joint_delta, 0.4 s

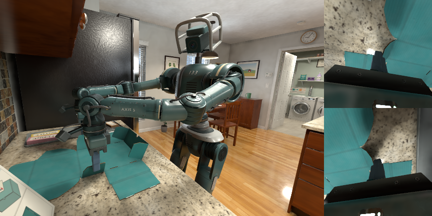R joints 77 20 -76 48 77 -88 26, 616 -187 975, 0 4 -100, 1 -100 -4, 0. L joints 73 14 -67 49 67 -92 33, 610 144 976, 0 -3 -100, 3 -100 3, 0. Torso joints 482. Base. Camera 672 625 1266, -54 -82 -19, -84 54 3

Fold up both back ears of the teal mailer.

R485481536497574540498501 L481474549490554550499501
